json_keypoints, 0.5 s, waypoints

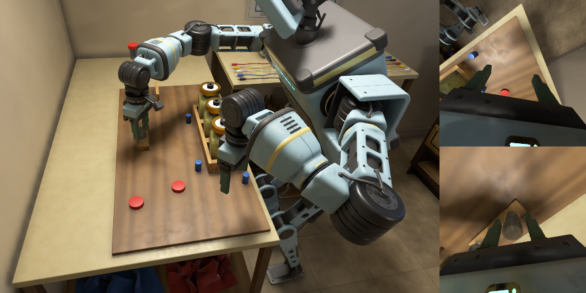R 632 -48 75, 1 0 -100, 51 86 1, 50. L 403 293 161, 0 1 -100, 70 72 1, 86. Base. Camera 595 833 735, -20 -74 -64, -97 22 5
{"right": {"points": [631.0, -48.9, 195.4, 614.0, -78.5, 75.1, 649.8, -18.2, 75.7]}, "left": {"points": [402.9, 292.4, 280.8, 440.2, 331.3, 161.1, 366.1, 255.1, 160.5]}, "base": [0.0, 0.0, 0.000]}

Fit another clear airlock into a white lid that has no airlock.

{"right": {"points": [631.2, -48.8, 195.4, 622.0, -65.2, 75.3, 641.9, -31.5, 75.5]}, "left": {"points": [402.8, 292.2, 280.8, 440.0, 331.1, 161.2, 365.9, 255.0, 160.5]}, "base": [-0.1, 0.1, 0.000]}
